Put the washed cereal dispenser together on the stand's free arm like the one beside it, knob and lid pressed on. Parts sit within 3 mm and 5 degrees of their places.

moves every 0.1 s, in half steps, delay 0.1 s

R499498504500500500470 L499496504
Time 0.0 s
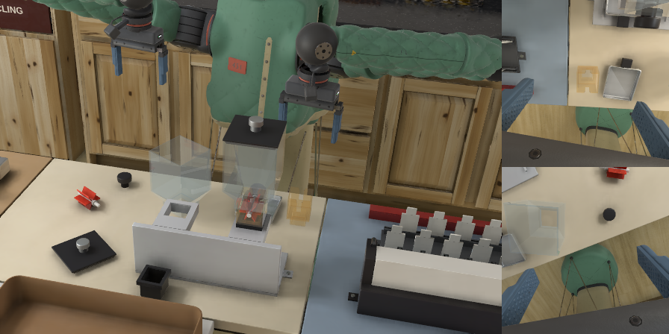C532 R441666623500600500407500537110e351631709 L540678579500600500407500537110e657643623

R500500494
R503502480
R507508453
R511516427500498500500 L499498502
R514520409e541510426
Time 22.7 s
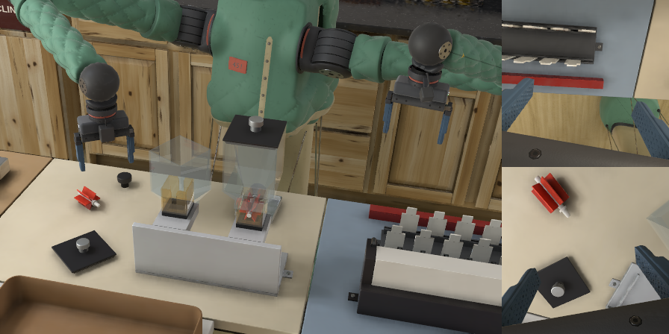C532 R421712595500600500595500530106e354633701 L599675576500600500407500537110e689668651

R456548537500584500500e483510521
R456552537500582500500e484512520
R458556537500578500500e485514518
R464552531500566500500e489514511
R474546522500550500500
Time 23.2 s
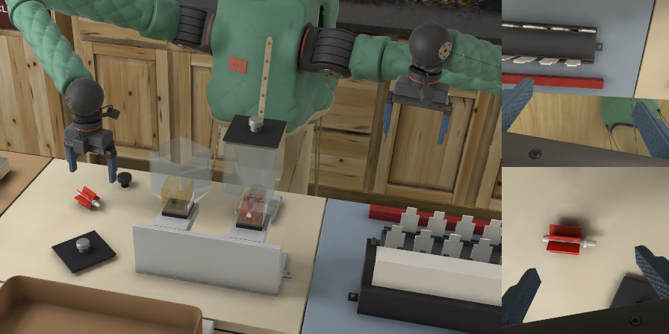C532 R410727605500600500589500455106e348635710 L599675576500600500407500537110e689668651

R484534513500530500500e494524493
R493518508500516500500e493528491
R498508506
R499500502500502500500
hold
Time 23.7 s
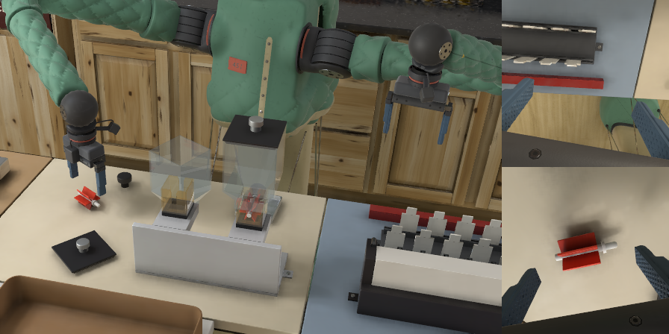C532 R406735608500600500574500432106e346639712 L599675576500600500407500537110e689668651

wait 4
R499498502
hold
hold
R499506502
R497516501500498500500
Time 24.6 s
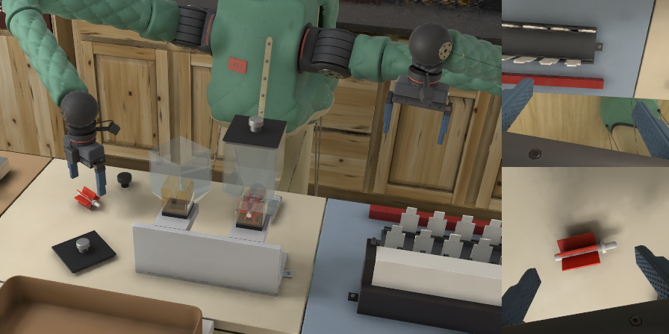C532 R406735608500600500573500432106e346639712 L599675576500600500407500537110e689668651

R497530501
R497540501
R499540502
R499534502
R499522502
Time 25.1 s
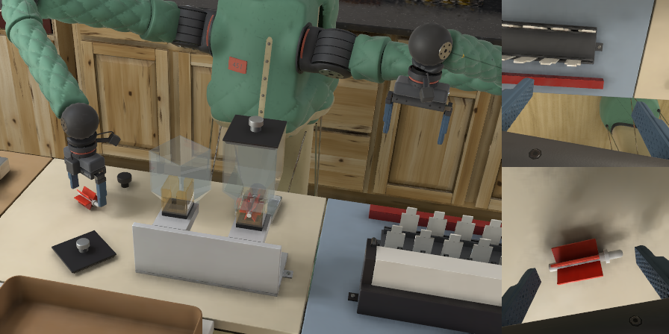C532 R406744607500600500574500433106e346643709 L599675576500600500407500537110e689668651

R499512502
R499504502
hold
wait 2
R499498504500500500492
hold
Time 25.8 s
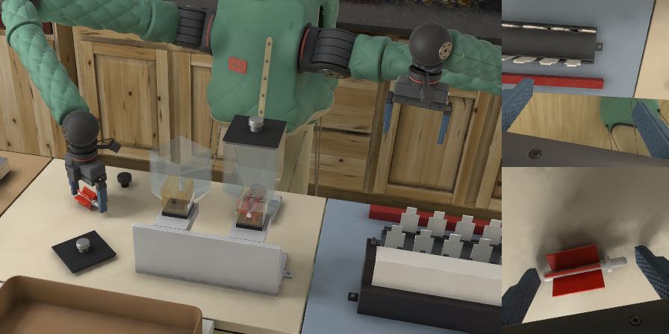C532 R406748607500600500574500433106e345645708 L599675576500600500407500537110e689668651

hold
R499496502500500500492
R499496502500500500492
R499498502498500499492
R499498502498500499492
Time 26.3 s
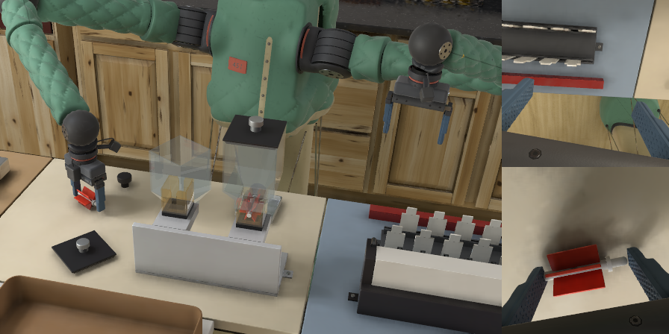C532 R406748607500600500574500433086e345645708 L599675576500600500407500537110e689668651

R499498502500500500492
hold
hold
R499490502500500500492
R499476502500498500500
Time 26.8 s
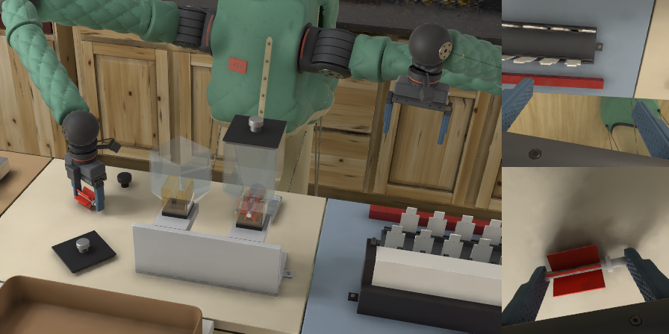C532 R406748607500600500574500433084e345645708 L599675576500600500407500537110e689668651

R505454498500486500500e509482493 L499496504
R516430493500466500500e515474489
R526416482501452503500
R535414475501442503500
R541426471501440503500
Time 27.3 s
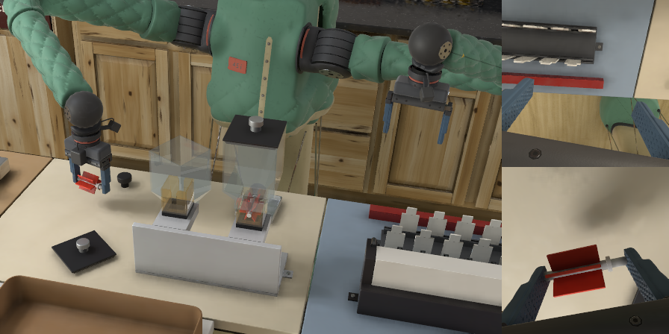C532 R411729603498600501592502461084e349638707 L599675576500600500407500537110e689668651

R542432469501438503500
R540438468499438502500e532484456
R543442467499436502500e532486455
R545444468499438502500e532490455
R545450468499440502500e532496455
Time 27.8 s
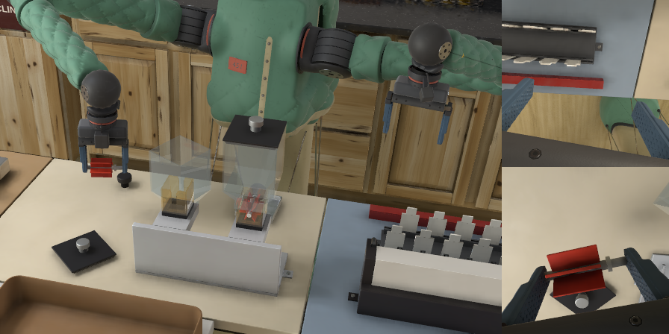C532 R422715595496600500599504514084e355634700 L599675576500600500407500537110e689668651

R545450466499438502500e533498453
R546452464499436502500e536498450
R549454461497436501500
R551458462497440501500
R557460458497438501500
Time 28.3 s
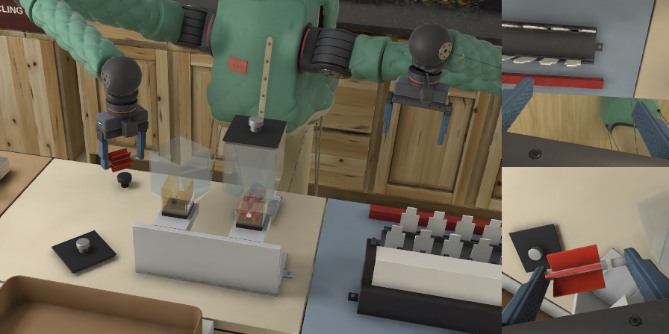C532 R435702584496600496574506567084e363631690 L599675576500600500407500537110e689668651

R563464453497438501500
R569468449497440501500e557506434
R578472442496442500500e566506429
R581480441496456500500e571510427
R580486443498476499500
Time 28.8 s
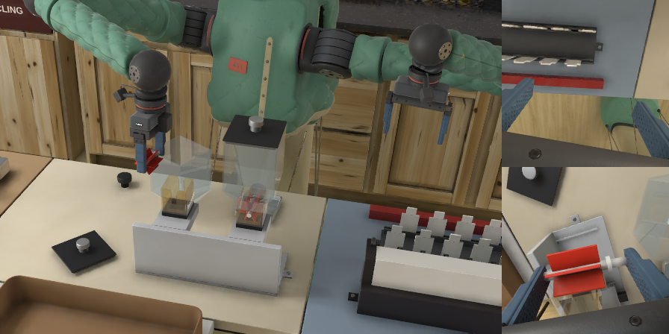C532 R455694570498600492527508596084e376631676 L599675576500600500407500537110e689668651

R567492455
R548498469
R525504486
R510504495
R504502500
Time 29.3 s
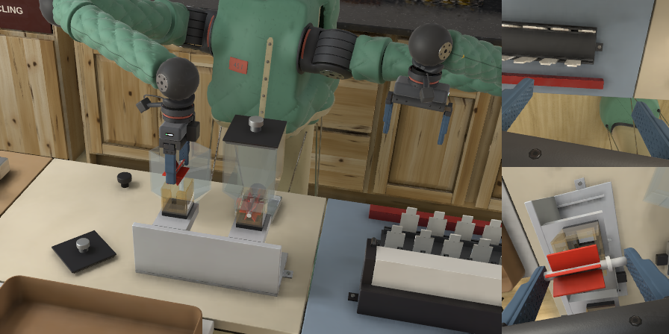C532 R469694560498600492522508597084e389633664 L599675576500600500407500537110e689668651

hold
hold
hold
hold
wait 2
R498496506
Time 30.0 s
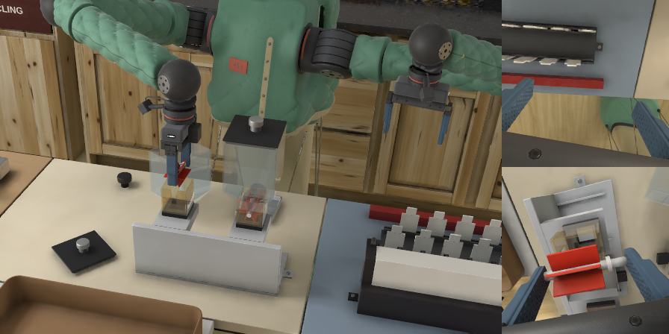C532 R469695560498600492522508597084e390633663 L599675576500600500407500537110e689668651

hold
hold
hold
R499502502
R499506502499500497500
R499506502
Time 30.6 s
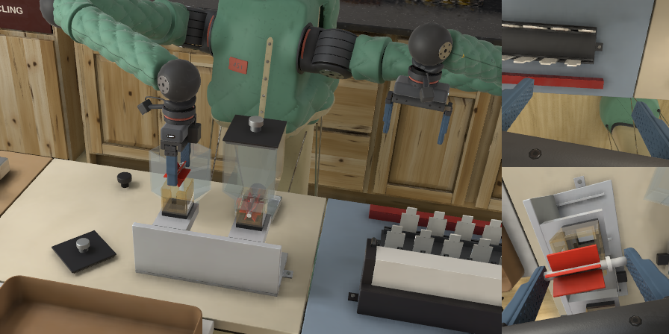C532 R469695560499600492522508597084e390633663 L599675576500600500407500537110e689668651

R497504503
R499500504
hold
R500496506
R500496506503500499500
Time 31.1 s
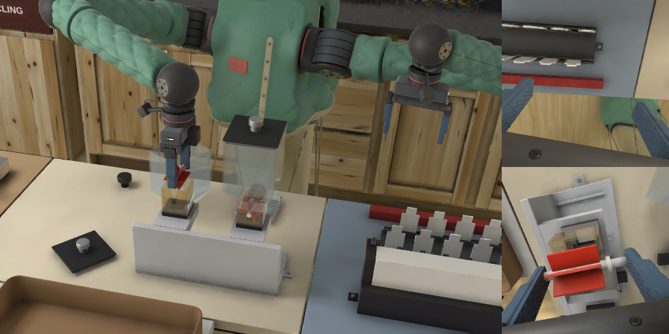C532 R469696560499600492522508597084e389634663 L599675576500600500407500537110e689668651

R499498504508500497500
R499504502512500496500
R499510502510498497500
R499514502506500500500
R499522502
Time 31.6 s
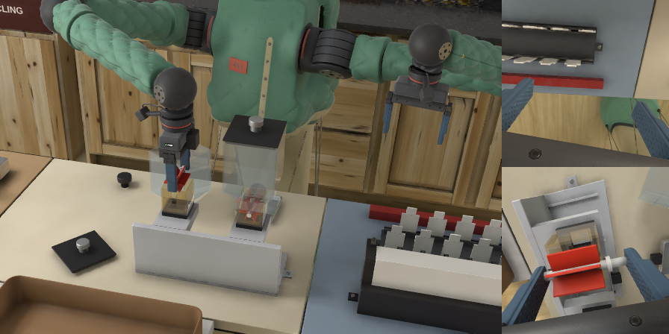C532 R469698560501600499521501598084e390637662 L599675576500600500407500537110e689668651

R499530502
R497534503e508522486
R497532503e508522486
R499524504e508520486
R499516502e509518487
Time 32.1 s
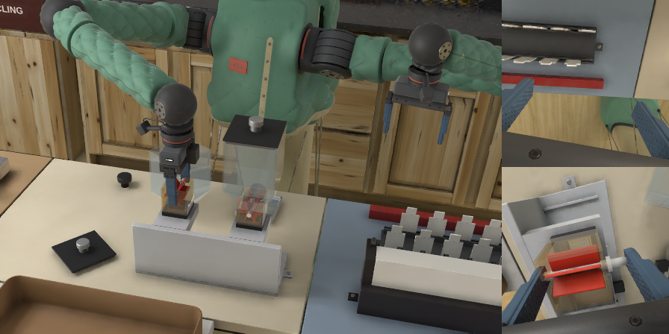C532 R469708560501600500522500598084e390641660 L599675576500600500407500537110e689668651

R499508502e509516488
Re508514490
hold
hold
R499500504501500498522
hold
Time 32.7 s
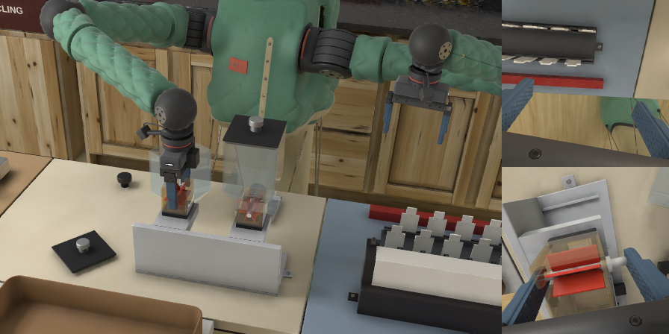C532 R469709560501600500522500598084e390641660 L599675576500600500407500537110e689668651

hold
hold
R499496502
hold
R499488502
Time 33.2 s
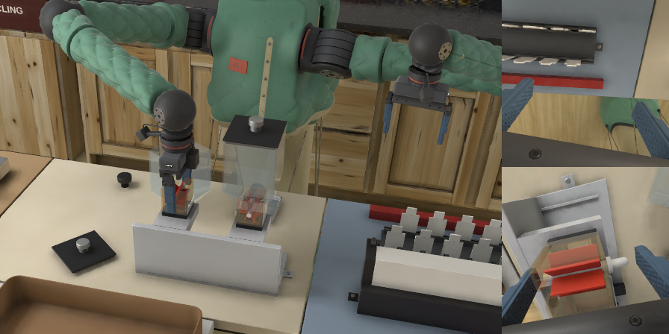C532 R469710560502600500522499598106e389642660 L599675576500600500407500537110e689668651

R499474504
R497452503
R494430504
R486416514
R474414529e494464521
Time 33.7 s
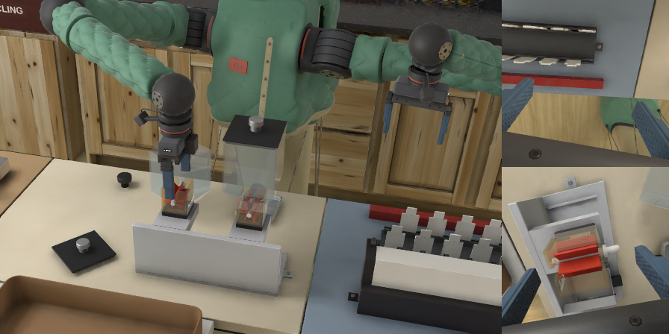C532 R468698560502600500522499598106e390638661 L599675576500600500407500537110e689668651

R466428549500492500500
R466448571499480502500
R469474587499466502500
R475494598500452500500
R483510599502442501500
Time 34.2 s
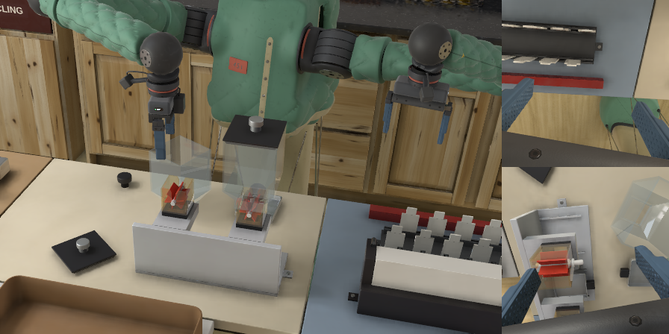C532 R460685577501600499502501600106e379630673 L599675576500600500407500537110e689668651

R489520596502438501500e452524535
R492528593502438501500e458526531
R494530594500438500500e455532532
R494534594500440500500e458536531
R490540593500442500500e460538532
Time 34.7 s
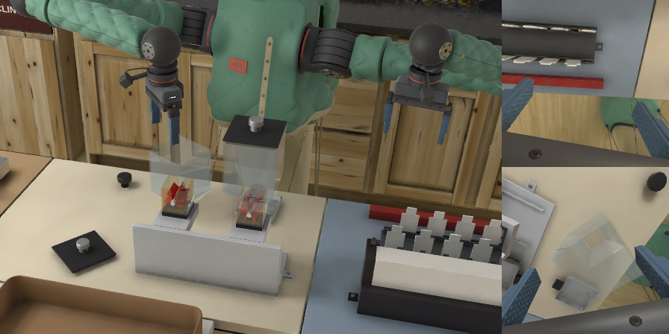C532 R457691603500600500448501585106e364636686 L599675576500600500407500537110e689668651

R493542574500454500500e467536524
R496534550502470501500
R498526527502484501500
R499516513500492500500
R500506506
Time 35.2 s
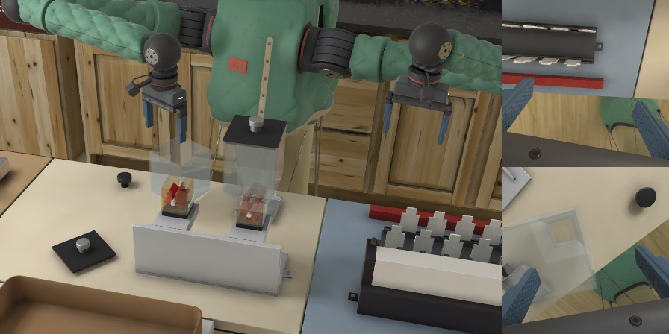C532 R456701617500600500424500565106e355643693 L599675576500600500407500537110e689668651

R499500504
hold
hold
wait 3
R501498503
R502498501
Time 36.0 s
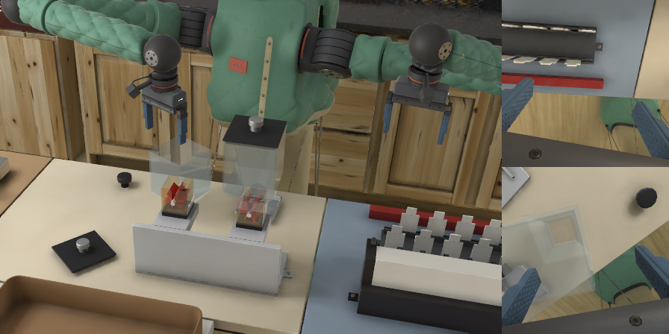C532 R456702617500600500423500564106e355643694 L599675576500600500407500537110e689668651

hold
hold
hold
R497506503500498500492
R495516502
R495532502
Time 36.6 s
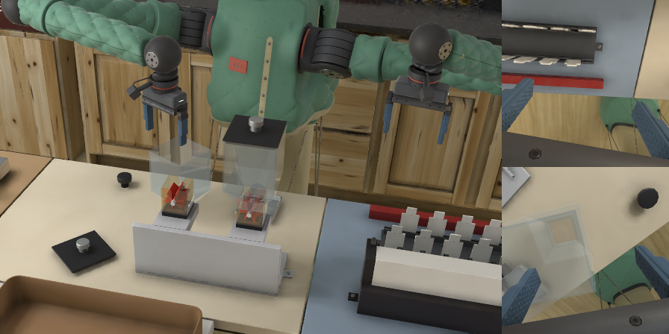C532 R456703617500600500423500564106e355644693 L599675576500600500407500537110e689668651

R497544503
R499546504501500498492e501524487
R497540501
R499524502500500500492
R499514502
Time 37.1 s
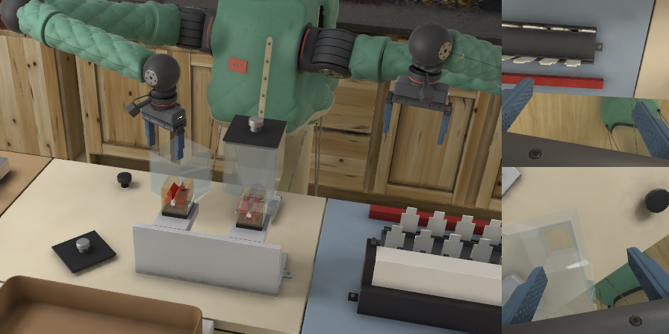C532 R455714617500600500423500564082e354649692 L599675576500600500407500537110e689668651

R499504502500500500492
hold
R499498504500500500492
hold
R499498502500500500492
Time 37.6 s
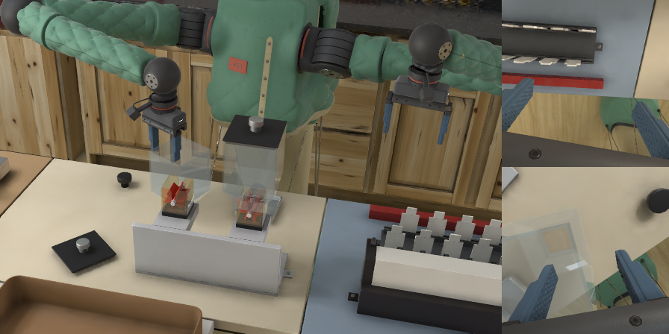C532 R455716617500600500423500564066e354650692 L599675576500600500407500537110e689668651

hold
R499496502498500499460
R499496504498500499460
R499498504500500500463
hold
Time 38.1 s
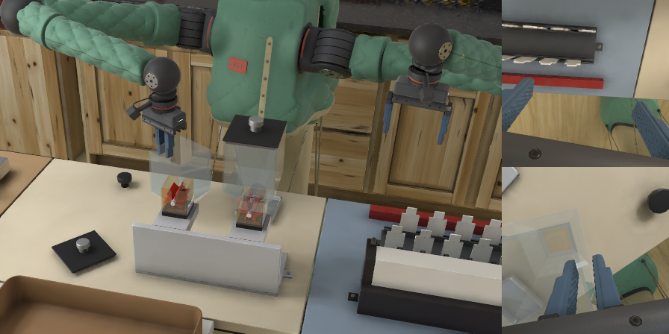C532 R455716617500600500423500564018e354650692 L599675576500600500407500537110e689668651

hold
hold
R499494502
R499480502
R499460502500498500500
R501432498498494499500
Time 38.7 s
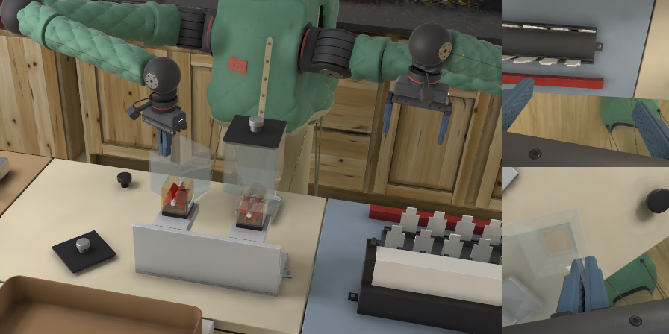C532 R455713617500600501423499563003e354649692 L599675576500600500407500537110e689668651

R500408494498488499500e511468500
R499396485498486499500e519460495
R500394472498484499500e524462488
R500398461498482499500e530468477
R499400452499482497500e532472474
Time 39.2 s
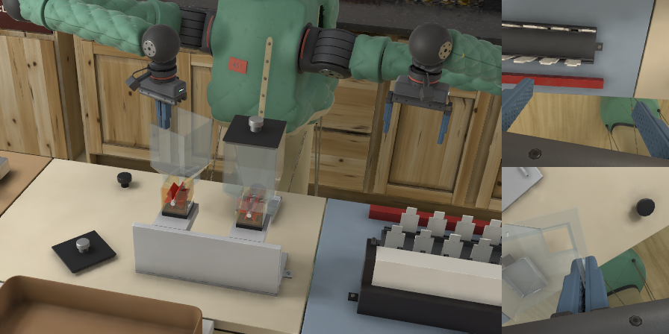C532 R455692613500600500416500555003e357640692 L599675576500600500407500537110e689668651

R500408444499482497500e540474464
R498414437498480499500e544478459
R499420429498480499500e549482450
R500428421498480499500e555486446
R500442412498480499500e559492441
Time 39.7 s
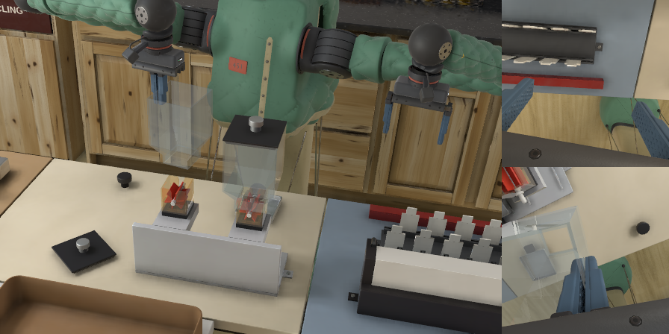C532 R456668596501600501408500538003e367632684 L599675576500600500407500537110e689668651

R501460408498482499500e563500436
R500478406498486499500e566504435
R499494414498488499500
R500506440498492499500
R499510470
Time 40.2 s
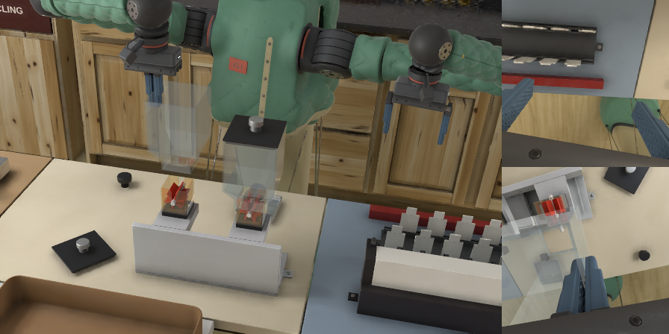C532 R456659570501600501403501523003e382630670 L599675576500600500407500537110e689668651

R497508490498498499500
R498504499
hold
R499498502
hold
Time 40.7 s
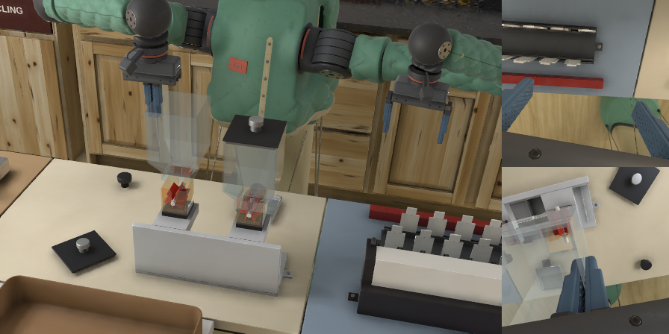C532 R456661566501600500402501521003e385632668 L599675576500600500407500537110e689668651

hold
hold
hold
R498496506
hold
hold
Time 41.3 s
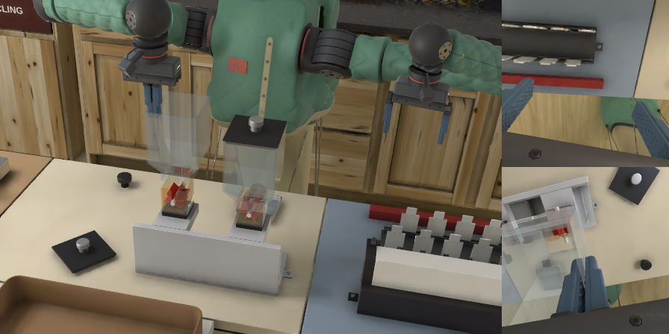C532 R456661566501600500402501521003e384632668 L599675576500600500407500537110e689668651

R499494502
R496496494
R495500485
R495504481
R495504485
R498502493
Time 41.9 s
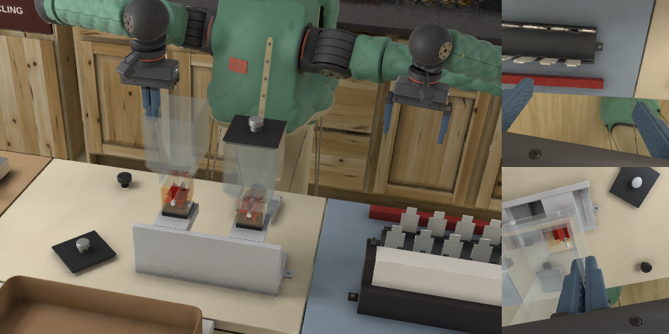C532 R455662563501600501402501521003e386633666 L599675576500600500407500537110e689668651

R499502502
R500502504
R499504504
R499510504
R499514504
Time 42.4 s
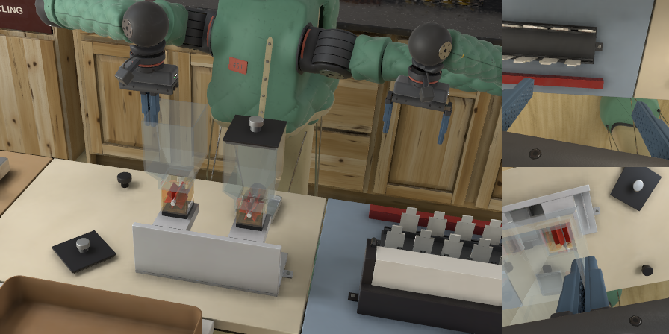C532 R455664561501600500402501521003e386634666 L599675576500600500407500537110e689668651

R499514502
R499510502
R499504504
R499500504
hold
